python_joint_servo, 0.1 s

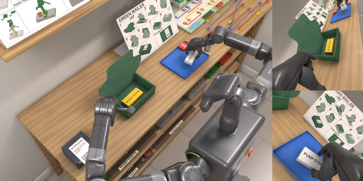R joints 86 90 -72 107 88 -57 5, 470 -448 885, 0 0 -100, 98 21 0, 25, tips 15 17 124, 15 72 125, 6 44 64, -10 41 57, -21 41 52. L joints 118 58 -95 111 100 -60 6, 490 175 962, 0 0 -100, -67 74 0, 72, tips 15 12 123, 15 -106 124, 6 -43 74, -10 -40 66, -22 -39 59. Torso joints 185. Base. Camera -11 593 2018, 39 -45 -81, -74 -67 2
right.servo_j([1.504, 1.574, -1.264, 1.862, 1.540, -1.000, 0.092])
right.gripper.move(0.025)
right.move_thumb(0.015, 0.017, 0.124)
right.move_index(0.015, 0.072, 0.125)
right.move_middle(0.006, 0.044, 0.064)
right.move_ring(-0.010, 0.041, 0.057)
right.move_little(-0.021, 0.041, 0.052)
left.servo_j([2.064, 1.019, -1.655, 1.941, 1.740, -1.048, 0.105])
left.gripper.move(0.072)
left.move_thumb(0.015, 0.012, 0.123)
left.move_index(0.015, -0.106, 0.124)
left.move_middle(0.006, -0.043, 0.074)
left.move_ring(-0.010, -0.040, 0.066)
left.move_little(-0.022, -0.039, 0.059)
torso.move(0.185)
base.move(0.000, 0.000, 0.000)

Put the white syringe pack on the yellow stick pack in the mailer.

right.servo_j([1.567, 1.481, -1.182, 1.913, 1.460, -1.161, 0.287])
right.gripper.move(0.011)
right.move_thumb(0.016, 0.030, 0.122)
right.move_index(0.017, 0.060, 0.123)
right.move_middle(0.006, 0.044, 0.063)
right.move_ring(-0.010, 0.042, 0.056)
right.move_little(-0.021, 0.041, 0.051)
left.servo_j([2.064, 1.019, -1.655, 1.940, 1.740, -1.048, 0.104])
left.move_ring(-0.010, -0.041, 0.066)
left.move_little(-0.021, -0.039, 0.059)
